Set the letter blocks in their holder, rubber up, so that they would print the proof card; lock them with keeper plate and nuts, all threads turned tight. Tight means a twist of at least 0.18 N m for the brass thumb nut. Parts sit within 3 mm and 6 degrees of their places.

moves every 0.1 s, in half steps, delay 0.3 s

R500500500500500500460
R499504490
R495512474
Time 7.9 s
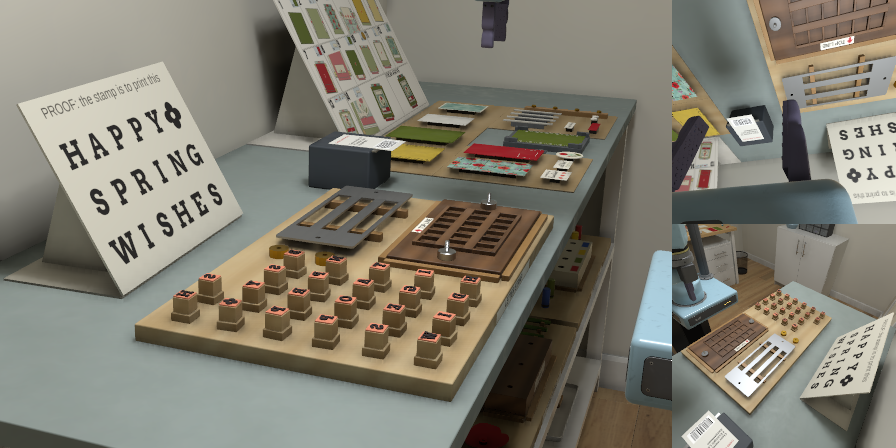C518 R554550602500600500465500406072e612470552

R490522453500510500500
R485530433500528500500
R482536417500542500500
R479542410500548500500
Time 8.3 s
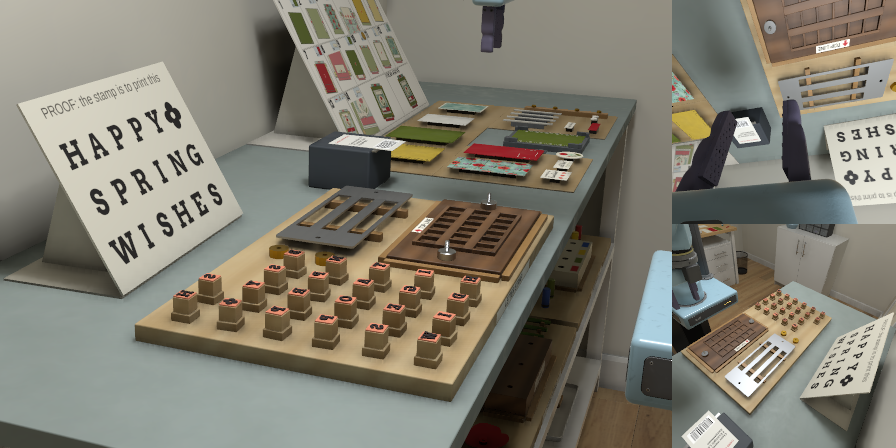C518 R553553596500600500462500407032e612470550

R480544405500552500500
R479544404500554500500
R480544405500556500500
R481542409500556500500
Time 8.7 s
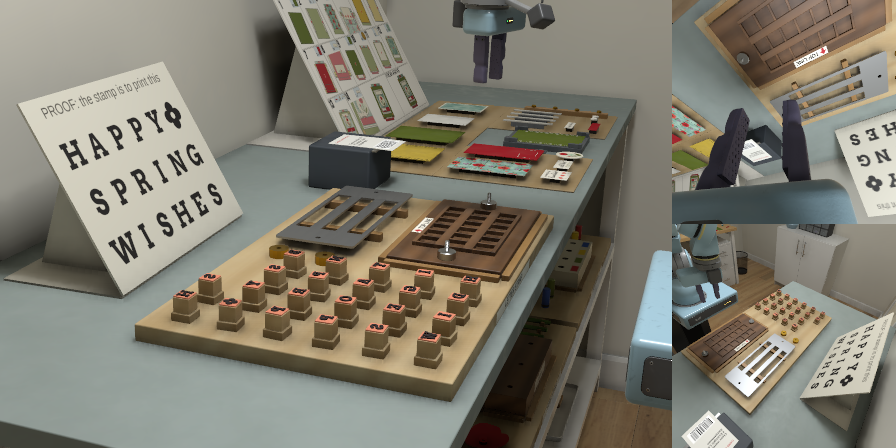C518 R549562577500600500433500426032e612469545

R481540409498556501500
R480542407498558501500
R480542412500556500500
R480542412500556500500
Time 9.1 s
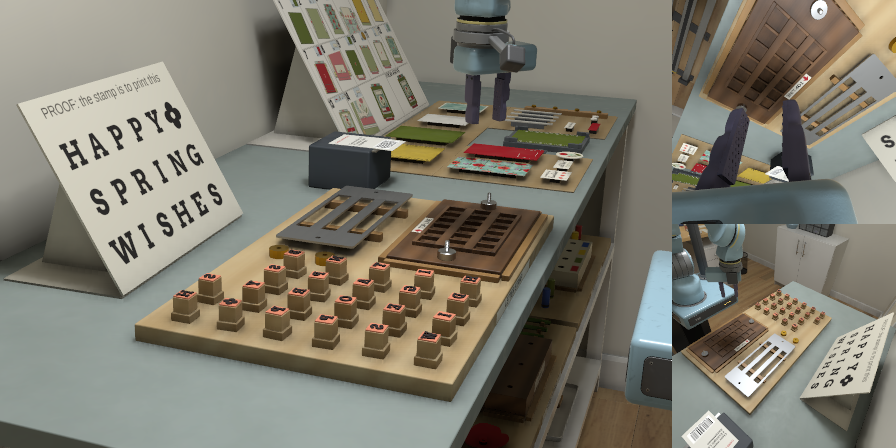C518 R544572554500600500406500465032e607470542

R481544409500554500500
R480546407500552500500
R481550416498550501500
R485560431498546501500
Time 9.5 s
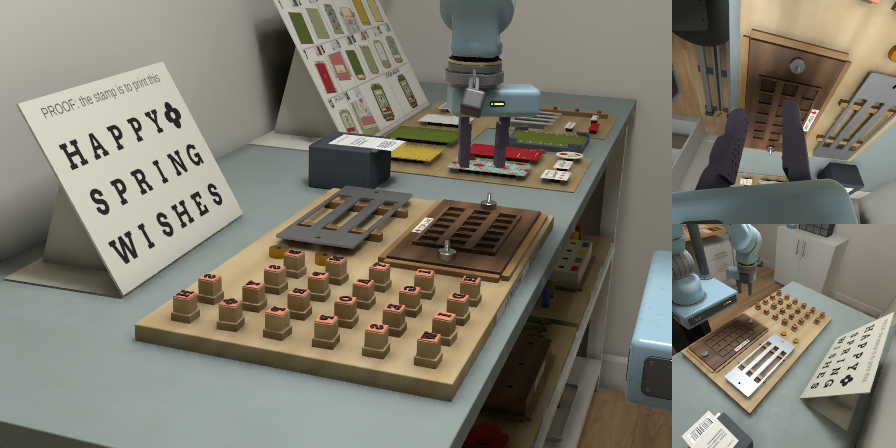C518 R540582534500600501400500506032e598472538

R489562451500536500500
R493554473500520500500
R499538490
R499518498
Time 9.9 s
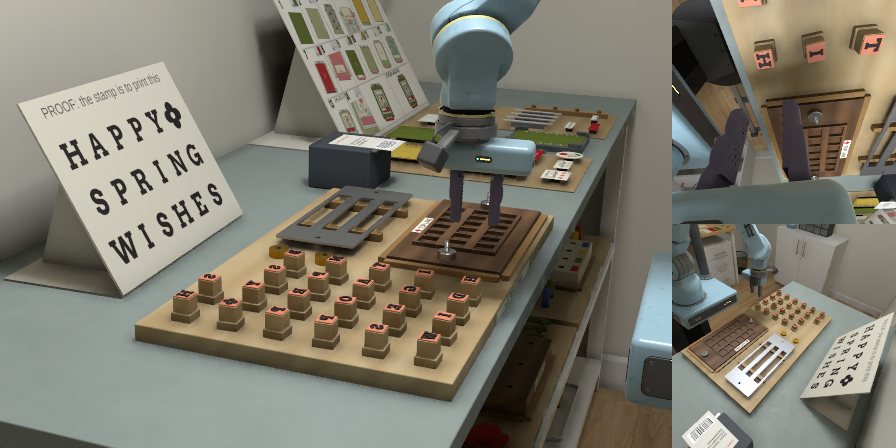C518 R537593521500600500406500533032e585477532

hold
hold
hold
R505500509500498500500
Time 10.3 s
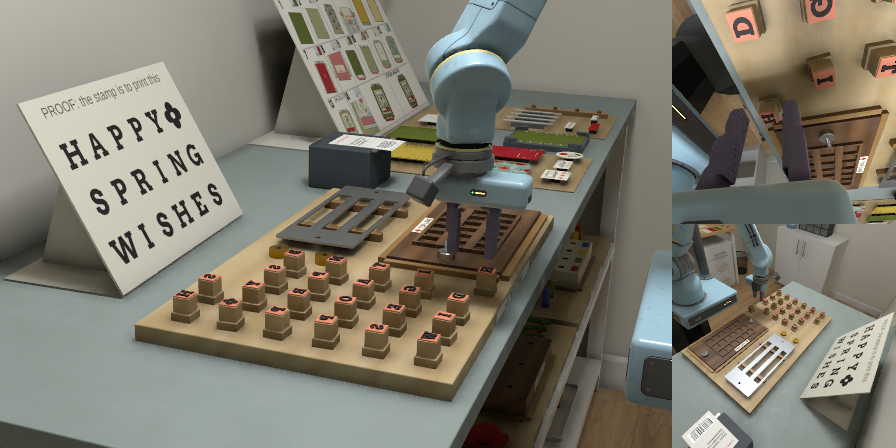C518 R537598519500600500407500536032e581479531

R513500519
R521498529501496502500
R526500533501494502500
R523500530500496500500
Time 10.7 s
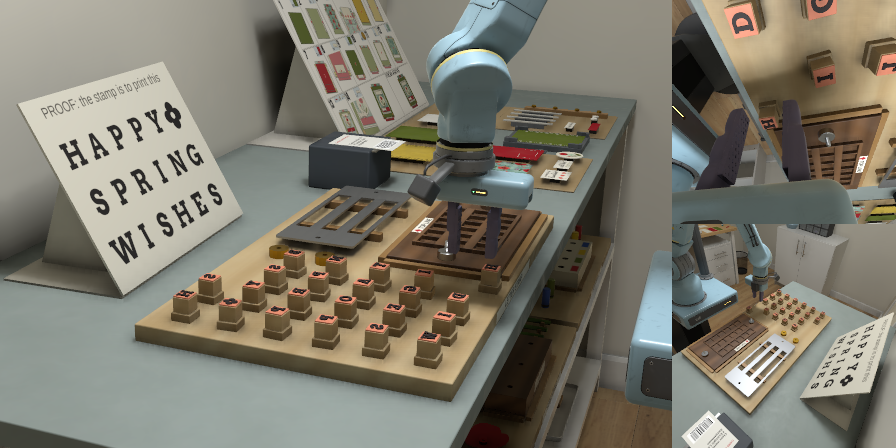C518 R538598521500600500406500535032e581479532

R515500520
R508500510500498500500
R503500503
hold
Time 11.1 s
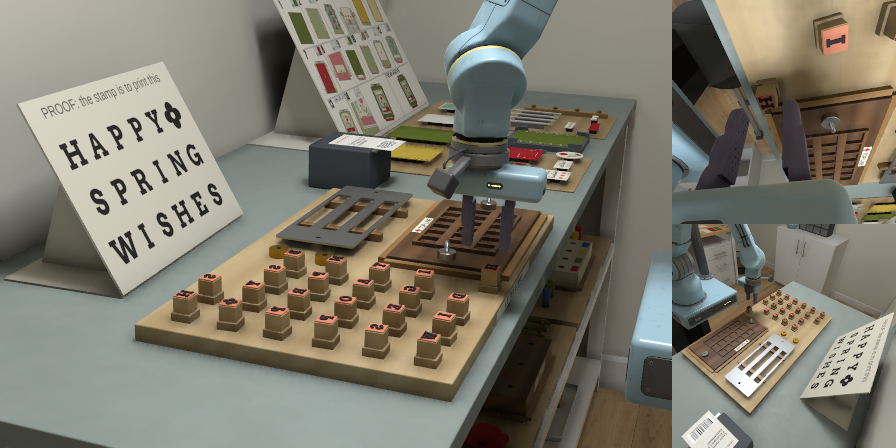C518 R543598528500600500405500533032e585477535

hold
R503512503500502500500
R509524507498504501500
R512534509498506501500
R512538509
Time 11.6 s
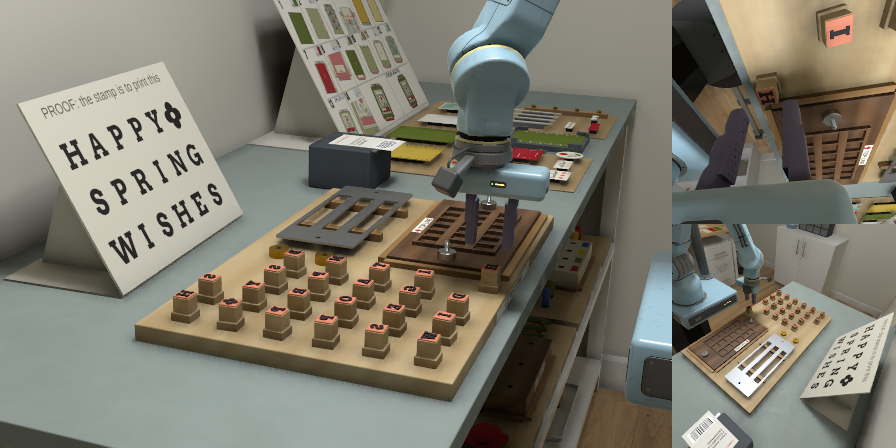C518 R543598528499600500405499532032e584477535

R508532506
R505522502500500500496
R506518498
R503516497
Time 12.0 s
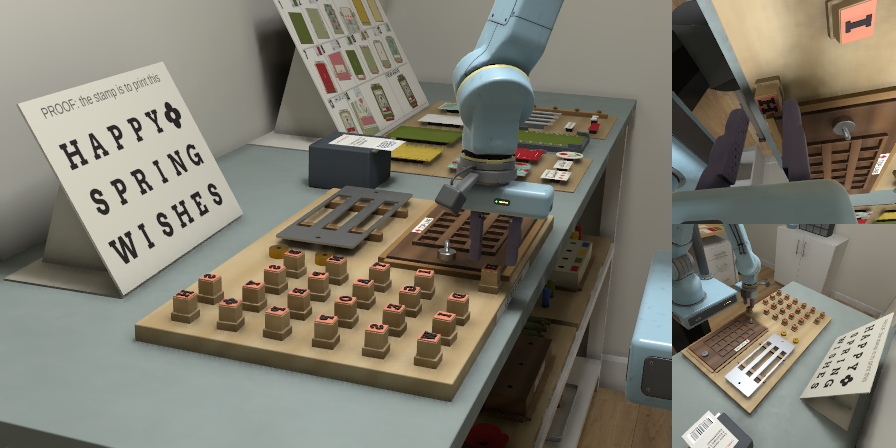C518 R546606530499600499406499535032e578481535

R502510499
hold
hold
R500498500500500500488
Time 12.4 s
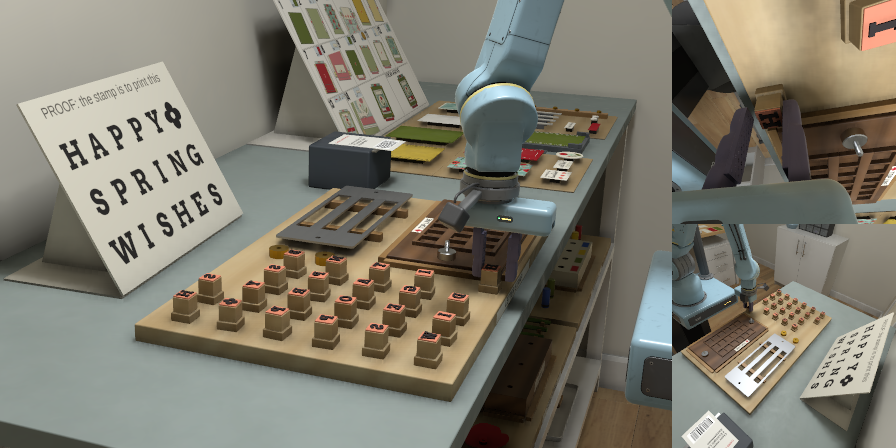C518 R547610529499600499406499535028e575482535

hold
R500500500
hold
hold
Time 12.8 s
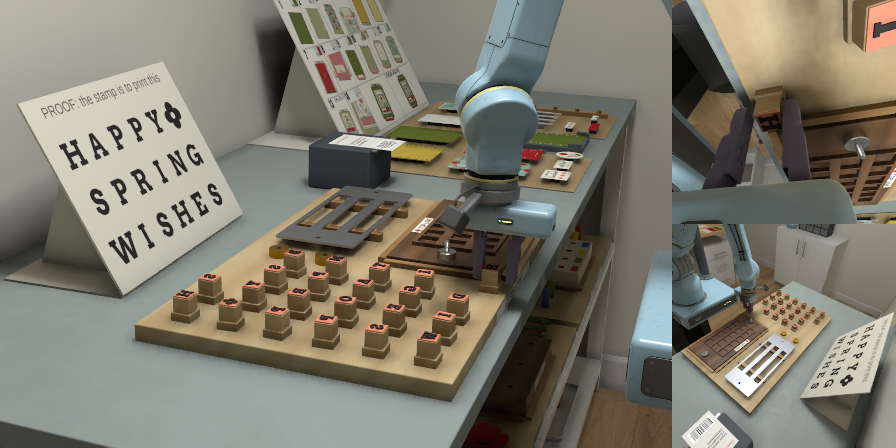C518 R547610529499600499406499535020e576482535

R500500500500500500496
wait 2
R500480500e520488510
R499456503
R500436517
R499434534
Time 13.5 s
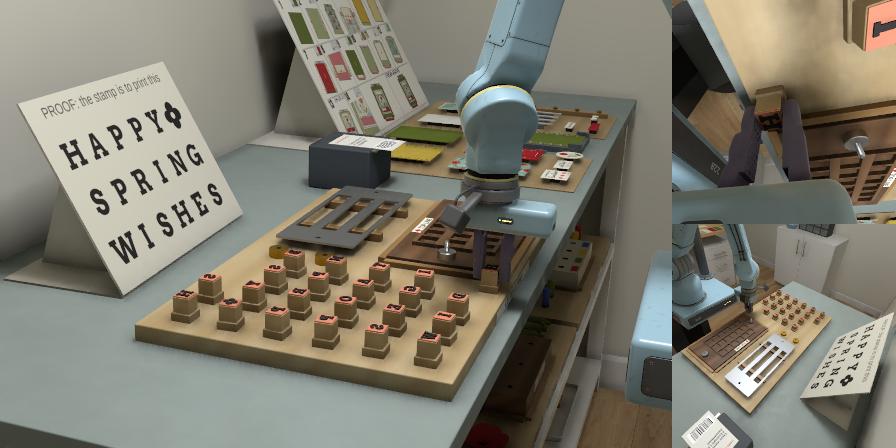C518 R547609529499600499406500535019e577481535

R497454565502502499500
R494480587504502501500
R494496597505500502500
R496500599507500502500
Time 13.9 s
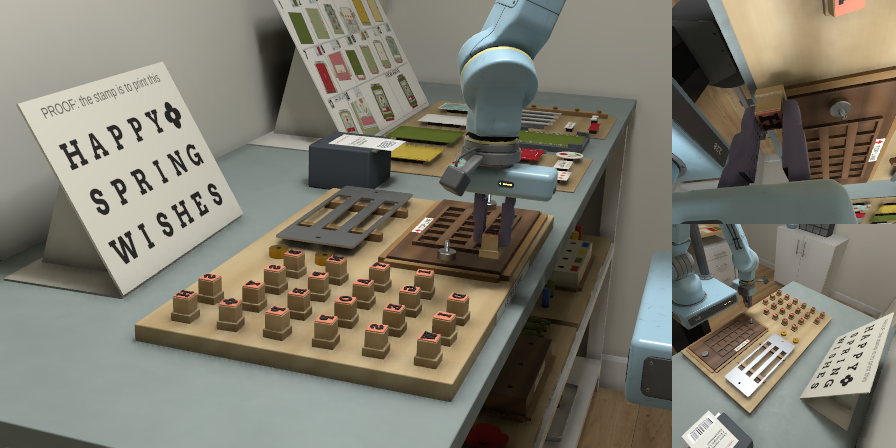C518 R546596537499600500406499535019e590475540

R497500601507500502500
R496500599507500502500
R496500599507500502500
R494500597507500502500e499510545
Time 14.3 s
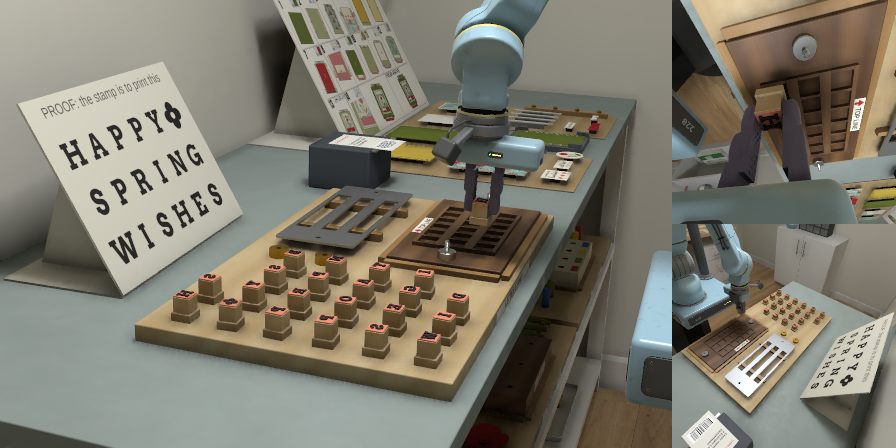C518 R545595556498600503406497535019e591476548

R494500599506500504500
R498502596506500504500
R496508586507502502500
R496518573506502500500
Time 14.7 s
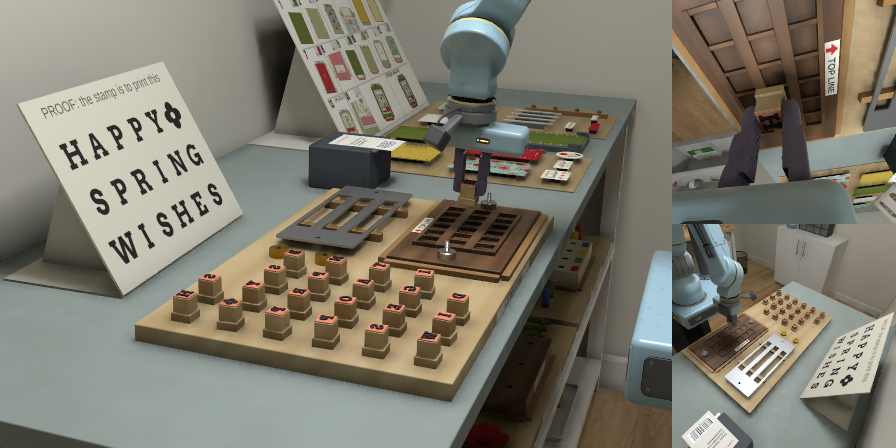C518 R544595578496600508406494535019e590478557

R497528546504500501500
R499532522
R499522504
R500506500501500502500
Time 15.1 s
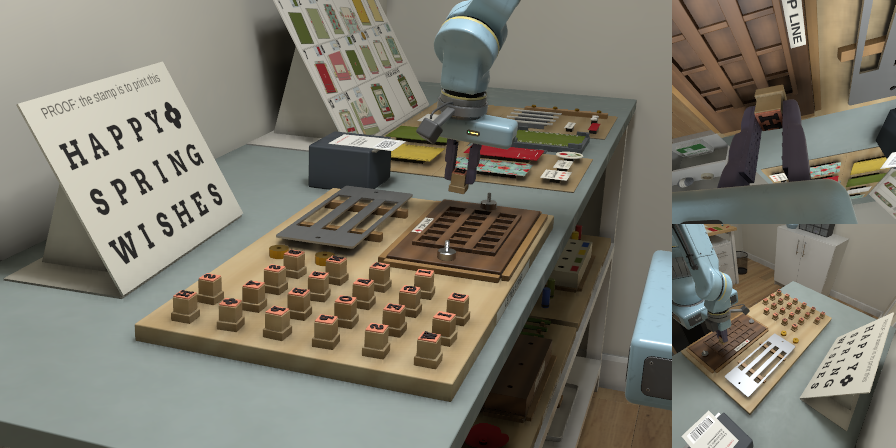C518 R543598596495599512407491535019e587482565

hold
hold
R502514499
R503524501
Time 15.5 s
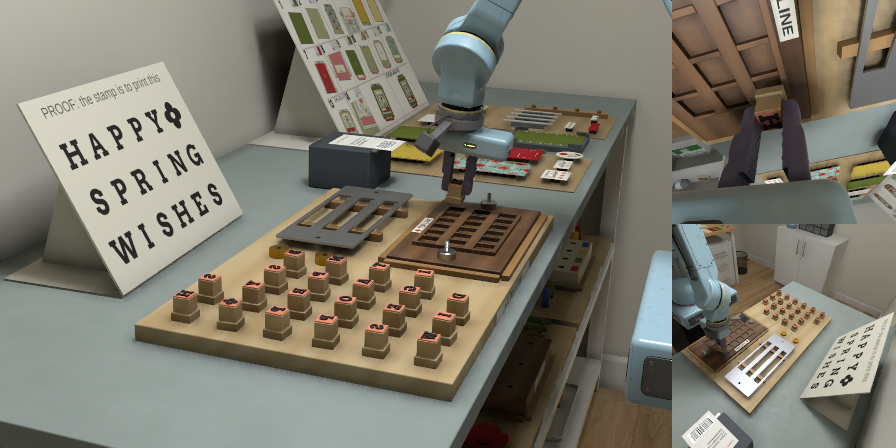C518 R543601597494599513407490535019e586483566

R502518499498500501500
R503508497496500499500
R502508499485500495500
R499512503477500489510
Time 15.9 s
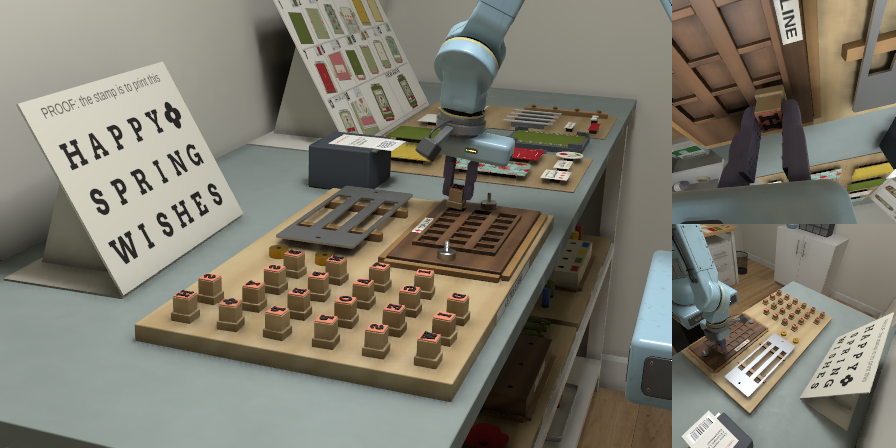C518 R543605597494599512407490535019e584485568

R499508504483500493508
R500502500493500498500
R500500500
hold
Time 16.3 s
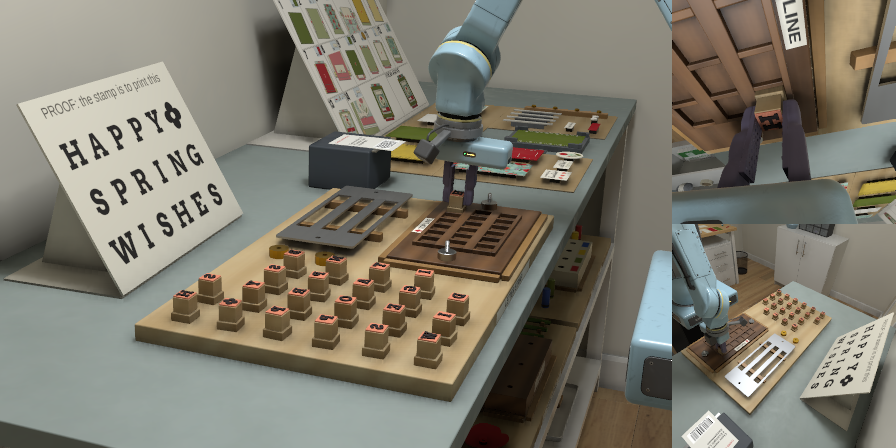C518 R544607597499600500407499536028e585488575

hold
hold
R498494501
R495484498
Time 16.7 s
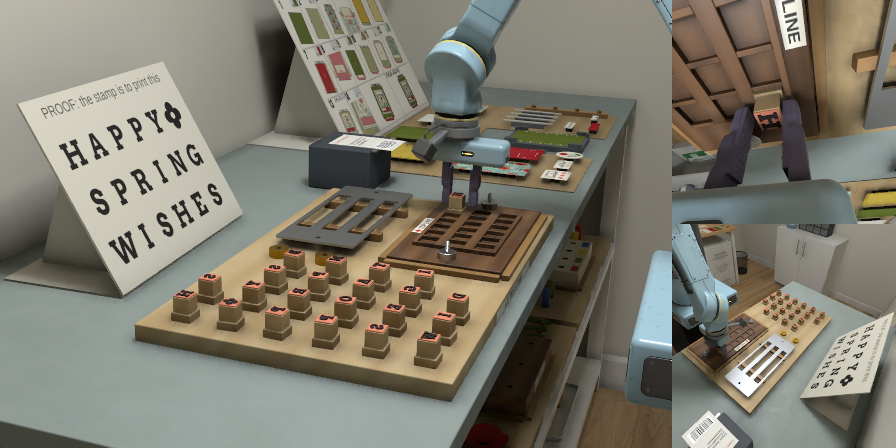C518 R544607597499600500407499536027e585488576

R490474484
R484470467500500500505
R473478440
R460492416e479492459
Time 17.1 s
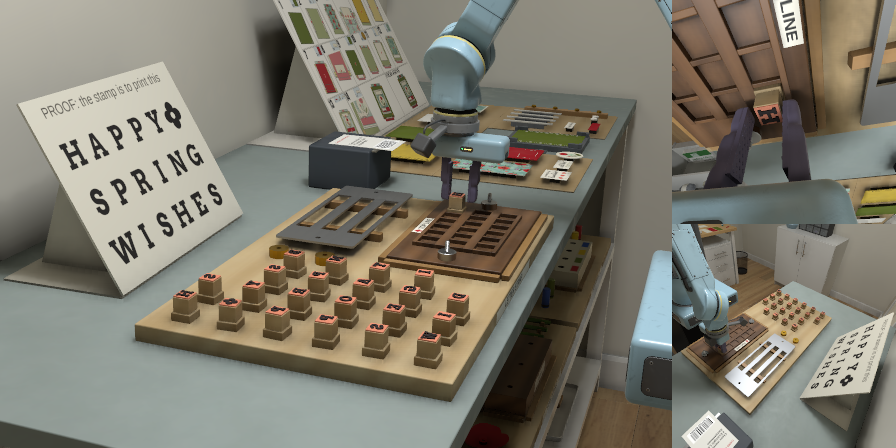C518 R542603596499600500407499536027e586486574

R456500403e472498457
R455500401
R456498403
R456500403
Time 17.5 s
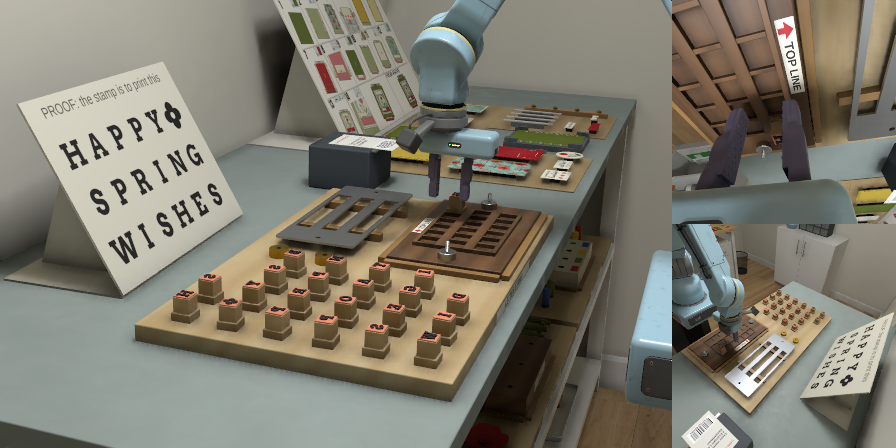C518 R535601579499600500407499536032e582484564

R456500403
R456500403
R455500401499500498500
R455500401e469514454
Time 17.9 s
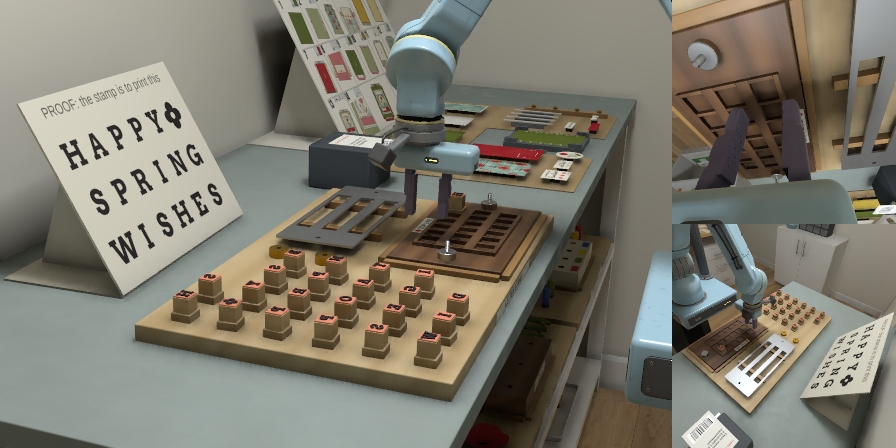C518 R525600558499600500407499536032e575485553

R455500401e470514456
R456500403e471516453
R459502406e470518451
R463504418e474520456
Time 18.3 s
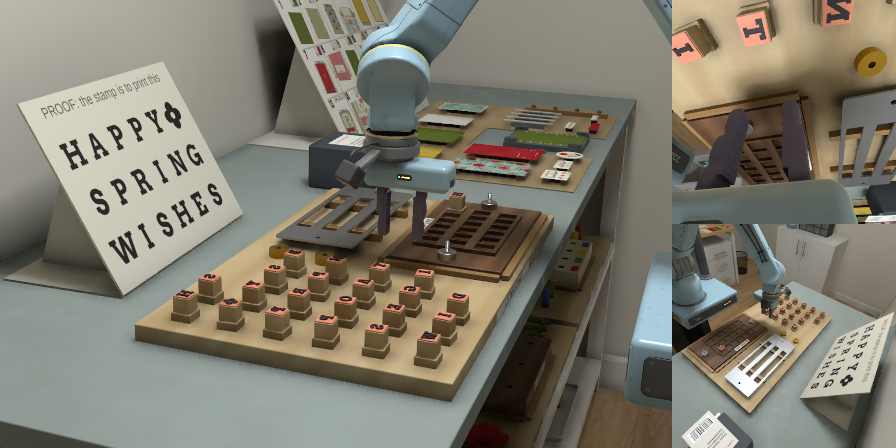C518 R516600536500600500407500536032e569487542

R472512438e476520466
R481518458e478518478
R491512480
hold
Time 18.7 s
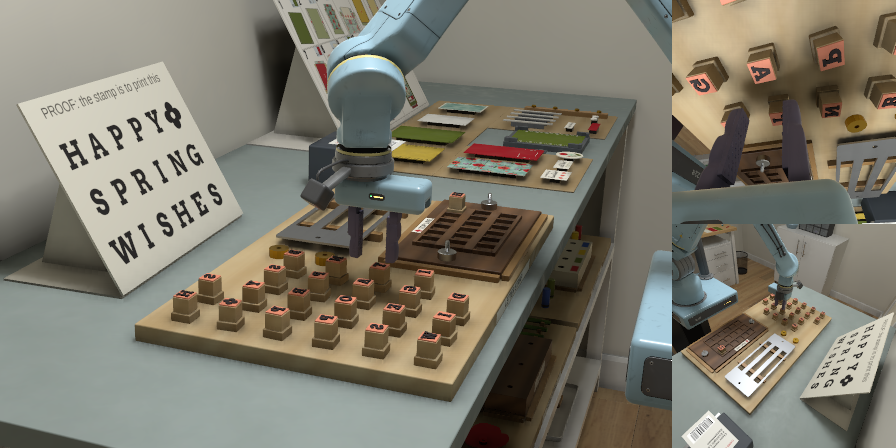C518 R508602518500600500407500536032e563492532

hold
hold
R500500500
R502510499500498500500
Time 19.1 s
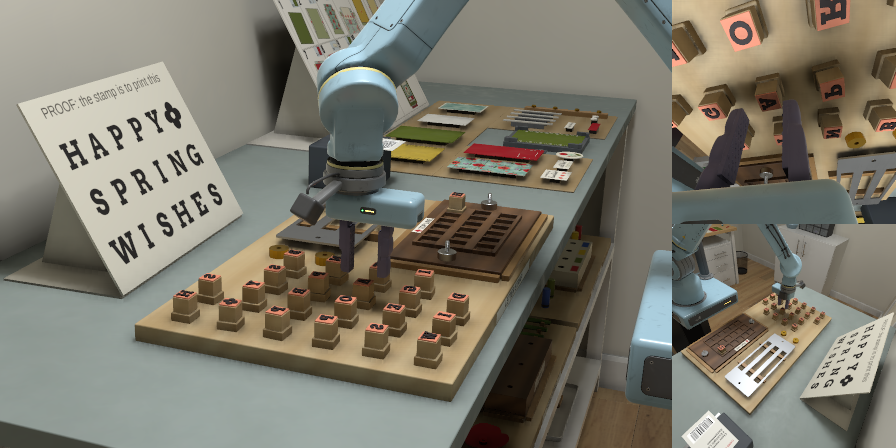C518 R507603515500600500407500536032e561493531

R504528501
R504536501500498500496
R504526499
R504514499
hold
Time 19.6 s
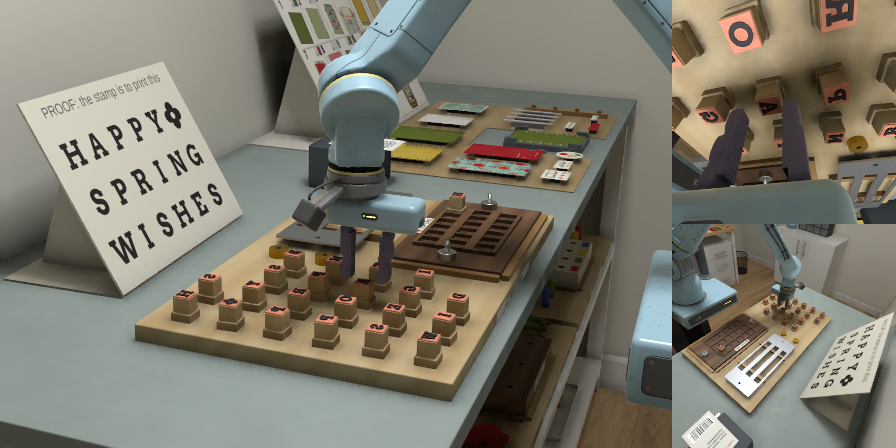C518 R507607516500600500406500535032e559495530

hold
R500500500500500500488
hold
hold
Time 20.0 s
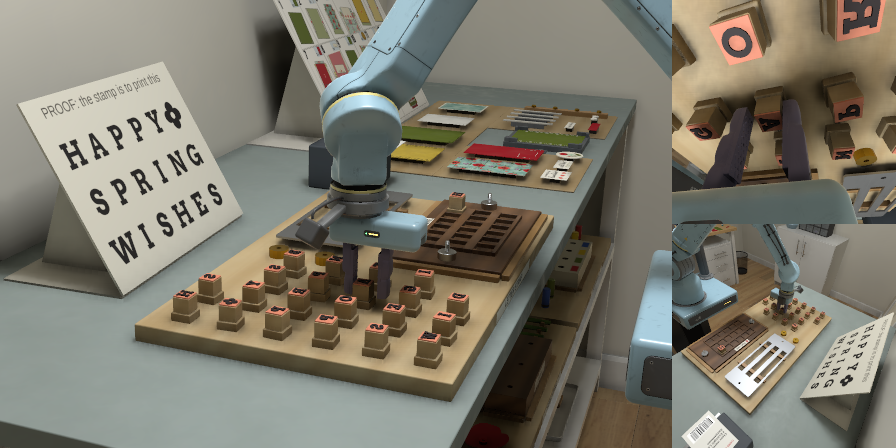C518 R508610515500600500406500535028e558496530

hold
hold
R500500500500500500496
hold
hold
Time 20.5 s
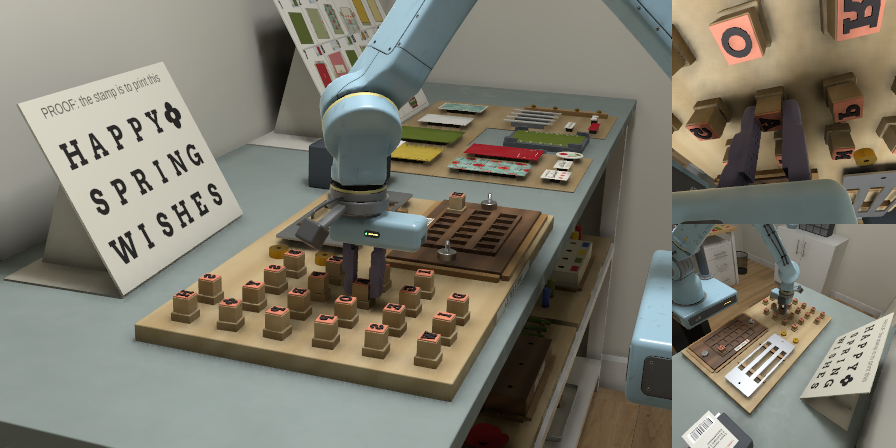C518 R508610515500600500406500535019e558496530

R500476500
R503452501
R510436518
R518438540
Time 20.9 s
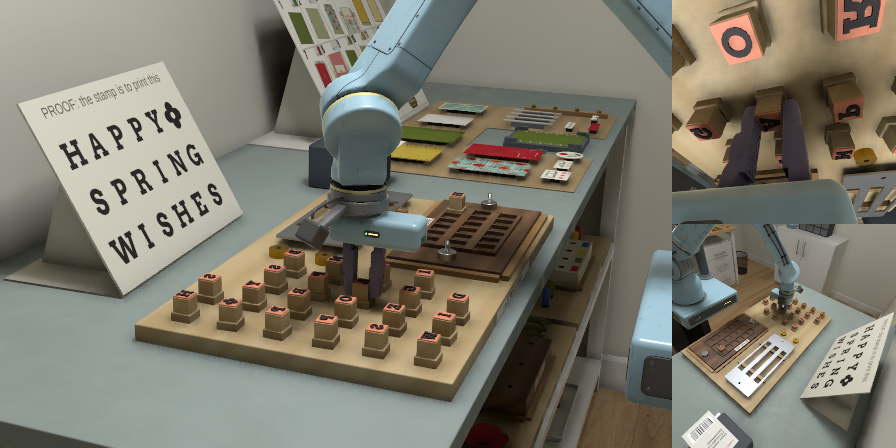C518 R508606515500600500406500535019e559495530

R530458568503500501500
R538484584
R541496594504500501500
R542498596505500502500e532484542
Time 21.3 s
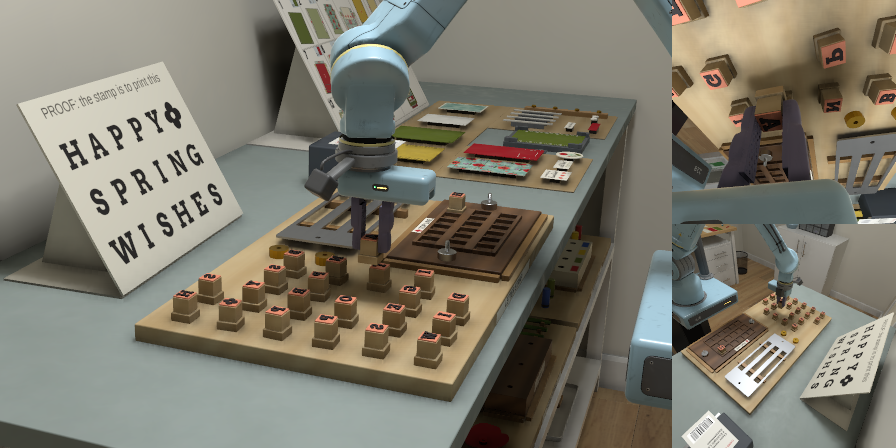C518 R513596526499600501406499534019e568487535

R541500594505500502500e532486542
R541500594505502502500e530488536
R544500595505502502500e529488534
R542500591505500502500e526490533
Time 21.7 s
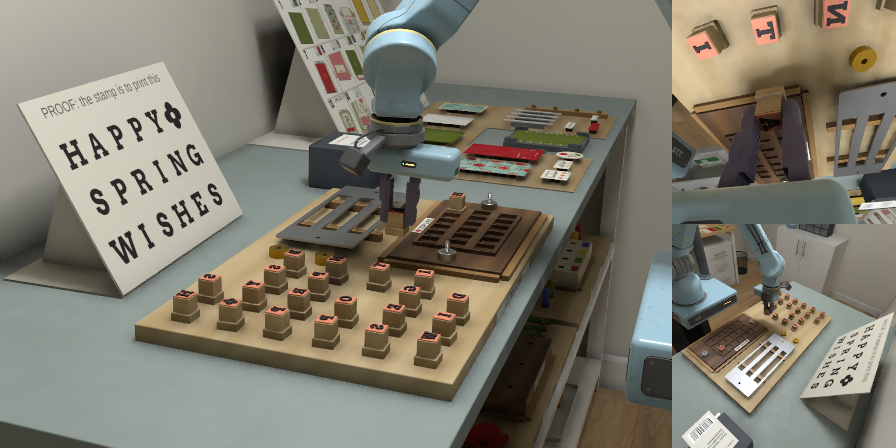C518 R522596547497600504406496535019e576483543

R541500594507500502500e524492534
R542500596507502502500
R543500593505502502500
R540502590505500502500
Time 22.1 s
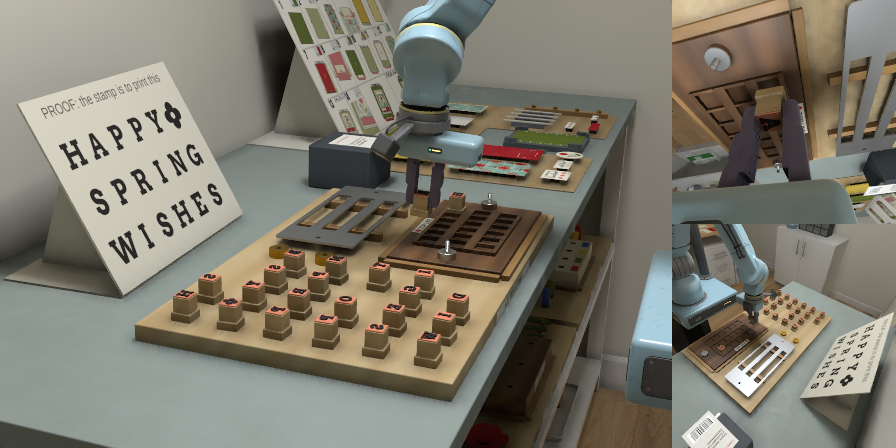C518 R530596565496600507406493535019e582481551

R537512582
R530524568504500501500
R516534541
R507534514503500501500
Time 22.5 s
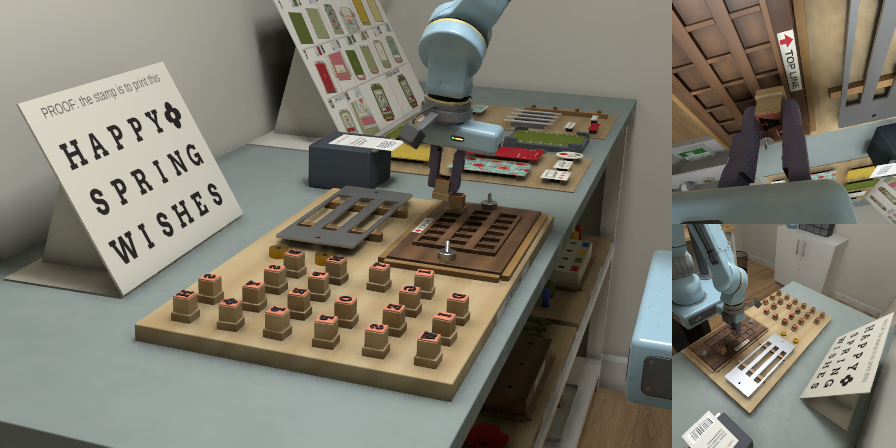C518 R538597585494599511407491535019e586480559

R503524503
R500508500
hold
hold
